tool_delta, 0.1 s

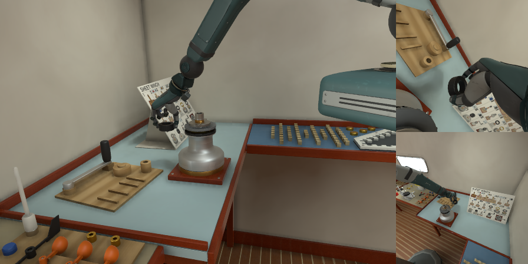R -123 258 921, 6 96 27, -98 0 20, 32, tips 15 15 124, 16 80 125, 6 44 63. Base. Camera 408, -1 30 95, 100 4 0

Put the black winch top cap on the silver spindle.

R501455446501501500485t501511499i501489499m500501499 B500500500
